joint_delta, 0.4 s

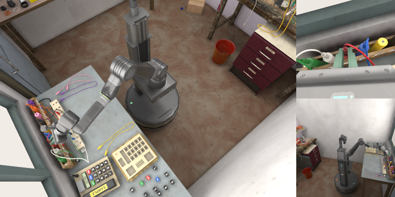R joints 76 47 54 -27 38 40, 129 -787 148, -11 -71 -69, -98 18 -2, 10. Torso joints 281. Base. Camera 617 -469 1155, -34 23 -91, 60 80 -2

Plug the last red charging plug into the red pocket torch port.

R499498498503506497511 B500500500
